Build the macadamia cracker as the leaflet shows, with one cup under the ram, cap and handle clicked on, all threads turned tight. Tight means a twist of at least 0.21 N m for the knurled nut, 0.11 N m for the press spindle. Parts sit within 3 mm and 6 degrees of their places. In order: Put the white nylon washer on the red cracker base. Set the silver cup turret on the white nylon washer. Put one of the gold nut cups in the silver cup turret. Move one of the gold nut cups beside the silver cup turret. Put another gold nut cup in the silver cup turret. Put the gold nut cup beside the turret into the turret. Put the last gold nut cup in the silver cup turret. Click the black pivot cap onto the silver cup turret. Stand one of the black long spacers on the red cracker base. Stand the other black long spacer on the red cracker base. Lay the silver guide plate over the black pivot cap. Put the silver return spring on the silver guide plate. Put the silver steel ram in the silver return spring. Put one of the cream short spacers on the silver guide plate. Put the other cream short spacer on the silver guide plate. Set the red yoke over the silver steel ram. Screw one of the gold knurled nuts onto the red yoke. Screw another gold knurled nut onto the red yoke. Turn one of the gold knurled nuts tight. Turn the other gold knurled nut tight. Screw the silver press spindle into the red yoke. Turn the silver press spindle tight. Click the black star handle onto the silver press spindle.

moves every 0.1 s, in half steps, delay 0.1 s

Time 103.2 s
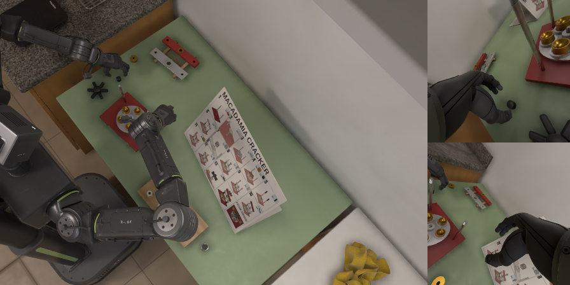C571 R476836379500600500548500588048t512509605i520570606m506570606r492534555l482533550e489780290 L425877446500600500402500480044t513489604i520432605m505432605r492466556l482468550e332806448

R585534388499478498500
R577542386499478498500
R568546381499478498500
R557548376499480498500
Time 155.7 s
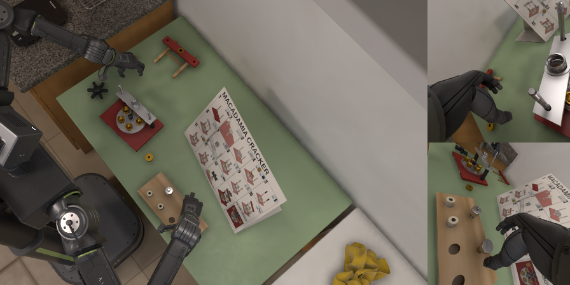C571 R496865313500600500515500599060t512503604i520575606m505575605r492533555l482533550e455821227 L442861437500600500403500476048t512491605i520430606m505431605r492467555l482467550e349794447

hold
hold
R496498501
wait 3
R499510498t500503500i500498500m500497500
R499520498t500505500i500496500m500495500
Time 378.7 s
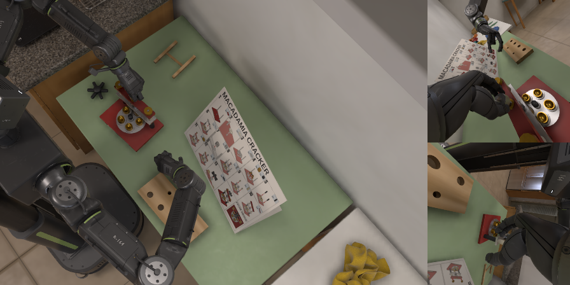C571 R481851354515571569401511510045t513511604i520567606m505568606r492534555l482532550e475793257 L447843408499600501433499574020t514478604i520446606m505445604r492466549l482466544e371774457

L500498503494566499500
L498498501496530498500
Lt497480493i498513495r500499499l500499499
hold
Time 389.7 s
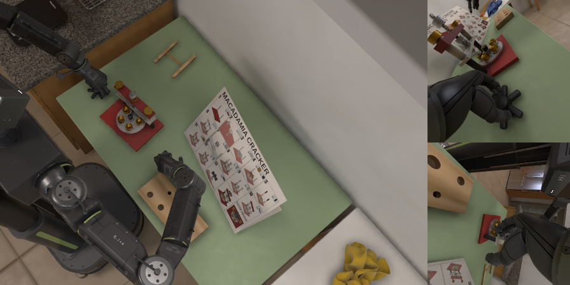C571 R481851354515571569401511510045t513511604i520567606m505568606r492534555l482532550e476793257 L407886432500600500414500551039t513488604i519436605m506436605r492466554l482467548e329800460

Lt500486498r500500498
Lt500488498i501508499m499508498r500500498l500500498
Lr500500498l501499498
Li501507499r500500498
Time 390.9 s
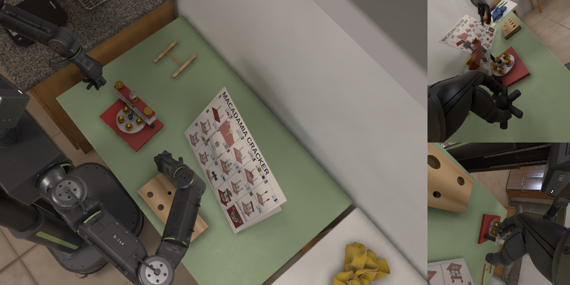C571 R481851354515571569401511510045t513511604i520567606m505568606r492534555l482532550e476793257 L408863432500600500413500550038t513488605i519438605m506437605r492465548l482465543e321794459

L567374482498488501500t501480496i500510498m499511497e552454516
L596394475500486500500r500499499e594450524
L614412461500482500500t501483497i501508499m499509498e619446525
L619428442500478500500t501486498i501507499m499507498e635448518
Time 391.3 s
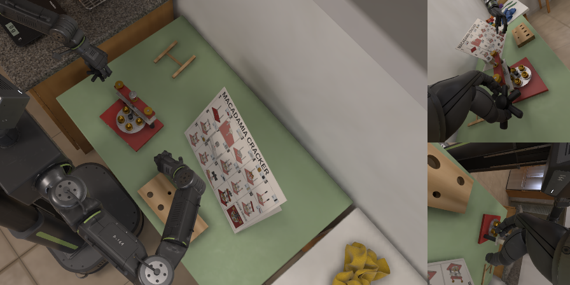C571 R481851354515571569401511510045t513511604i520567606m505568606r492534555l482532550e476793257 L419843430500600500410500544038t513488605i519438605m506437605r491464547l482465543e326787460

L616442424499474498500t501484497i500508499m499508498e643450507
L611454411500474497500t501482497i500509499m499509498
L599466412500476497500t501480496i500510498m499510497
L585478417500480497500
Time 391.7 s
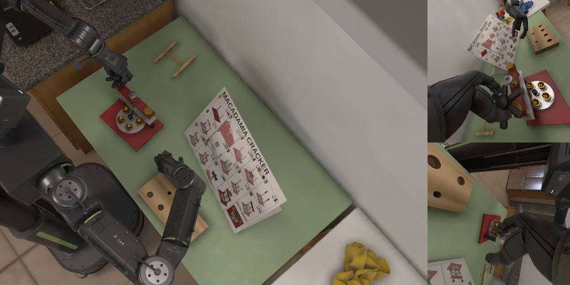C571 R481851354515571569401511510045t513511604i520567606m505568606r492534555l482532550e476793257 L438834418499600500405499532038t513488604i519438606m507437605r492464547l482465543e349778462

L562492436500484497500t501479496i500510498
L539508458499488498500
L517516479499492498500
Lt501482497i500509498m498509498
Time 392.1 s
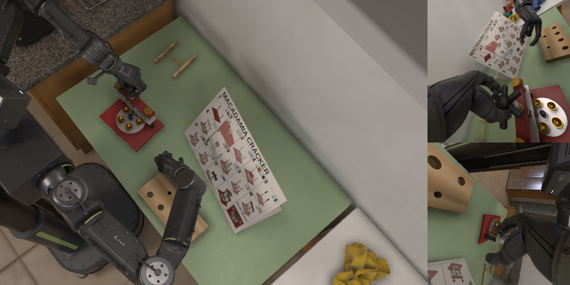C571 R481851354515571569401511510045t513511604i520567606m505568606r492534555l482532550e475793257 L448833408499600500403499523037t512488604i519438605m507437605r492464547l482465543e366775459

Lt501485498i500507499m498507499
L497502500
Lm499508498
hold
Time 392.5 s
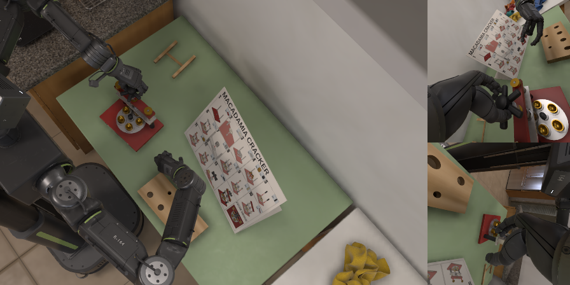C571 R481851354515571569401511510045t513511604i520567606m505568606r492534555l482532550e475793257 L449834408500600500402500522038t512488605i519438606m506437606r492464547l482465543e368776459

hold
hold
L496500501
L494500502
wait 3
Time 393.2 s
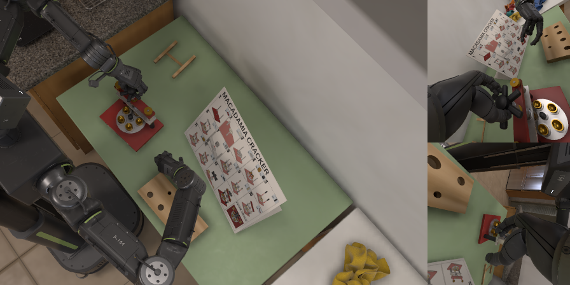C571 R481851354515571569401511510045t513511604i520567606m505568606r492534555l482532550e475793257 L449834408500600500402500522038t513488605i519438606m506437606r492464547l482465543e368777459

hold
L497498500502498499500
L497500500504498499500
L497504500
L497508500
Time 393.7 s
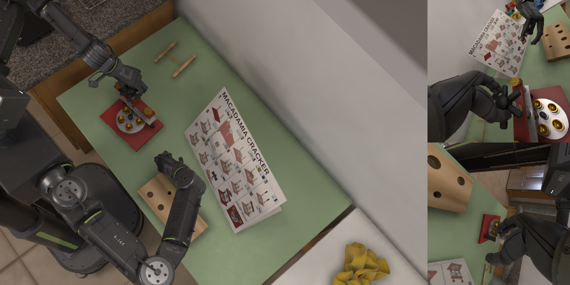C571 R481851354515571569401511510045t513511604i520567606m505568606r492534555l482532550e475793257 L449834408500600501402500521038t513488605i519438606m506437606r492464547l482465543e368777459

L497512500
L497512500
L497510500
L497508500
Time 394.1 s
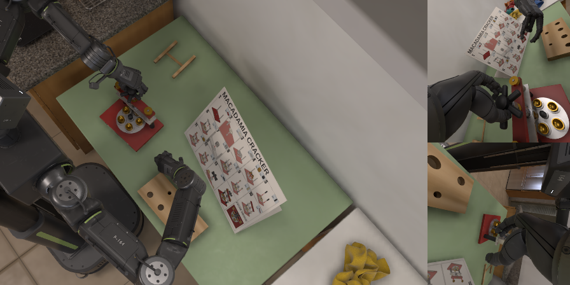C571 R481851354515571569401511510045t513511604i520567606m505568606r492534555l482532550e475793257 L449836408500600502402500521038t513488605i519438606m506437606r492464547l482465543e368777459

hold
hold
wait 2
L497504500e502494499
L497508500e502496499
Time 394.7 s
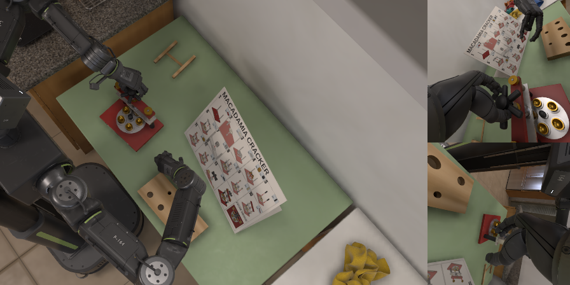C571 R481851354515571569401511510045t513511604i520567606m505568606r492534555l482532550e475793257 L449837408500600502402500521038t513488605i519438606m506437606r492464547l482465543e368778459

L497512500e503504500
L496514501e503508500
L496514501
L497518502t502483497i501509498
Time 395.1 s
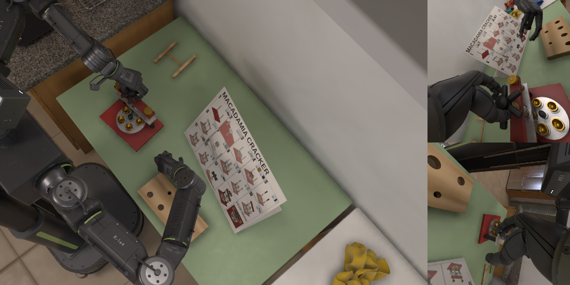C571 R481851354515571569401511510045t513511604i520567606m505568606r492534555l482532550e475793257 L449839408500600502402500521038t512488605i519438606m506437605r492464547l482465543e369778459

L498522501t502481497m498509498
L497524502t502479496i500510498m498510497
L496526501
L496526501
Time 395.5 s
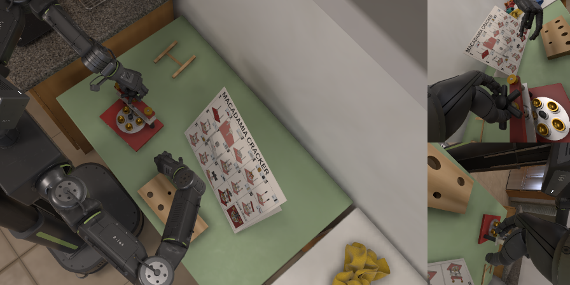C571 R481851354515571569401511510045t513511604i520567606m505568606r492534555l482532550e476793257 L449839408501600502402500521037t512488604i519439605m506438605r492464547l482465543e369779459

Lt502479496
hold
hold
L497514502
L497506502
